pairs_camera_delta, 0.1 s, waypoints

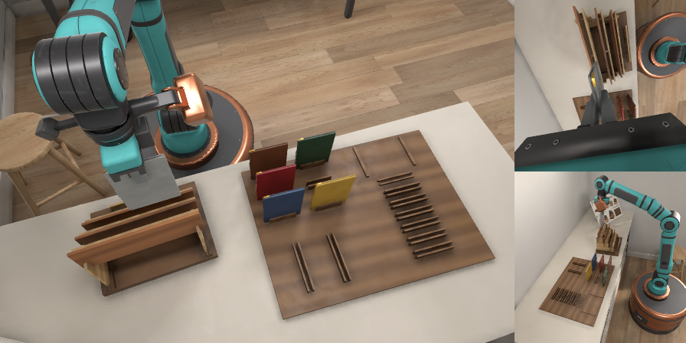R -195 2 633, 2 51 86, -32 -81 49, 6. Base. Camera 930, -1 -50 -86

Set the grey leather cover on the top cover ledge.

position x=-88 y=+41 z=-9 rotation rx=+0.3 ry=+1.1 rz=+3.3 grip=-6 | base forward=+0 left=+0 turn_left=+0.0
